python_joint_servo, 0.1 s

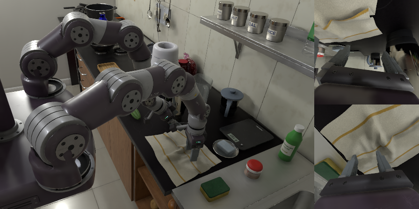R joints -16 74 10 59 -1 37 34, 551 -47 50, 1 0 -100, 30 95 0, 55. L joints -7 55 33 83 0 -36 -10, 585 129 86, 71 -8 -70, 23 97 12, 94. Torso joints 880. Base. Camera 56 -612 789, 40 72 -57, 89 -45 6
right.servo_j([-0.284, 1.297, 0.168, 1.023, -0.009, 0.643, 0.593])
right.gripper.move(0.055)
left.servo_j([-0.117, 0.961, 0.568, 1.455, 0.008, -0.636, -0.176])
left.gripper.move(0.094)
torso.move(0.880)
base.move(0.000, 0.000, 0.000)

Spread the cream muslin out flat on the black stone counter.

right.servo_j([-0.258, 1.182, 0.219, 1.146, -0.011, 0.592, 0.569])
